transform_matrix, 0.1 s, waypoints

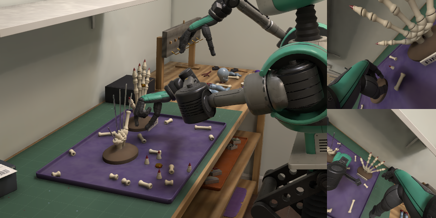R 461 -301 298, 0 0 -100, 100 0 0, 96, tips 15 -12 123, 21 106 124, 4 106 125, -13 107 122, -28 104 102. L 581 -81 74, 19 35 -92, -95 -19 -26, 10, tips 15 -29 124, 15 -65 126, 6 -43 74, -10 -40 66, -21 -39 59. Base. Camera -6 1385 644, 31 -90 -31, -94 -34 3
right matrix: 0.000 1.000 -0.001 0.461 1.000 0.000 0.000 -0.301 0.000 -0.001 -1.000 0.298; gripper: 0.096; thumb: 0.015 -0.012 0.123; index: 0.021 0.106 0.124; middle: 0.004 0.106 0.125; ring: -0.013 0.107 0.122; little: -0.028 0.104 0.102
left matrix: 0.264 -0.946 0.186 0.581 -0.917 -0.186 0.353 -0.081 -0.299 -0.263 -0.917 0.074; gripper: 0.010; thumb: 0.015 -0.029 0.124; index: 0.015 -0.065 0.126; middle: 0.006 -0.043 0.074; ring: -0.010 -0.040 0.066; little: -0.021 -0.039 0.059
base: 0.000 0.000 0.000

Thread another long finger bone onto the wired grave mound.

left matrix: 0.376 -0.919 0.117 0.582 -0.903 -0.335 0.270 -0.085 -0.209 -0.207 -0.956 0.069; thumb: 0.015 -0.030 0.124; index: 0.015 -0.064 0.125; middle: 0.007 -0.044 0.075; little: -0.021 -0.039 0.058
base: 0.001 -0.001 -0.001
